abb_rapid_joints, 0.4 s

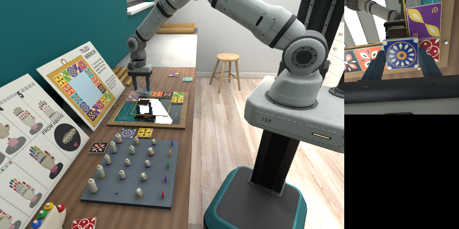R joints 84 56 76 -1 48 -109, 123 -648 59, -1 0 -100, 42 -91 -1, 55. Torso joints 505. Base. Camera 822 42 502, -69 -50 -53, -57 82 -3
MoveAbsJ [84.3,56.4,76.2,-0.7,47.7,-108.8], vmax, fine, tool0;
g_MoveTo 54.9;
Set_torso [504.9];
Set_base [0.0,0.0,0.0];

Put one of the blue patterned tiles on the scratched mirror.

MoveAbsJ [76.8,57.5,73.7,-0.2,49.1,-104.8], vmax, fine, tool0;
g_MoveTo 47.0;
Set_base [0.2,0.0,0.0];
